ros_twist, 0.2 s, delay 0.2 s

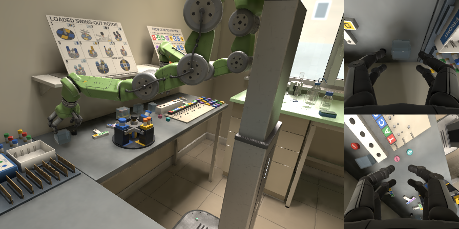R 522 -206 186, -2 1 -100, -86 50 2, 28, tips 19 -22 146, 18 22 147, -18 22 147, -18 -21 147. L 646 372 96, 50 -4 -87, 8 100 0, 71, tips 18 44 146, 18 -44 146, -18 -44 146, -18 44 146. Base. Camera -255 838 527, 52 -78 -35, -82 -58 7

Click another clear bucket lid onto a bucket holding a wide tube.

right_twist: {linear: {x: 0.000, y: 0.000, z: 0.000}, angular: {x: 0.00, y: 0.00, z: 0.00}}
right_gripper: {position: 0.027}
right_thumb: {thumb_x: 0.000, thumb_y: 0.000, thumb_z: 0.000}
right_index: {index_x: 0.000, index_y: 0.000, index_z: 0.000}
right_middle: {middle_x: 0.000, middle_y: 0.000, middle_z: 0.000}
right_ring: {ring_x: 0.000, ring_y: 0.000, ring_z: 0.000}
left_twist: {linear: {x: 0.067, y: -0.011, z: -0.116}, angular: {x: 0.01, y: -0.01, z: 0.02}}
left_gripper: {position: 0.072}
left_thumb: {thumb_x: 0.000, thumb_y: 0.000, thumb_z: 0.000}
left_index: {index_x: 0.000, index_y: 0.000, index_z: 0.000}
left_middle: {middle_x: 0.000, middle_y: 0.000, middle_z: 0.000}
left_ring: {ring_x: 0.000, ring_y: 0.000, ring_z: 0.000}
cmd_vel: {linear: {x: 0.000, y: 0.000}, angular: {z: 0.00}}
